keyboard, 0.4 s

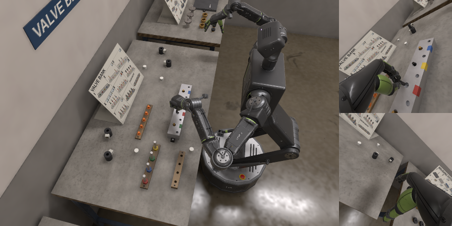R 304 993 1475, 1 100 0, -97 1 24, 96, tips 15 -12 123, 23 106 124, 6 106 125, -10 40 66, -21 39 60. L 41 1103 880, -13 98 14, 58 19 -79, 2, tips 15 -37 124, 24 -55 126, 7 -54 125, -10 -43 56, -22 -42 51. Base. Camera 1212, 0 80 61, 100 1 0

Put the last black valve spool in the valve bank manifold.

L> d6 f8 s2 i2 j2 x2
